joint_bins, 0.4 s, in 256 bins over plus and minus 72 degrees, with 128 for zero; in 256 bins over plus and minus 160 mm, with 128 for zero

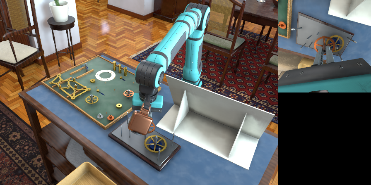R joints -8 15 83 0 82 -20, 803 98 131, 0 0 -100, -46 89 0, 11. Base. Camera 1415 454 820, -66 -43 -61, -56 83 3

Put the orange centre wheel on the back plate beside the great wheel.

128 128 130 128 126 128 0 128 128 128
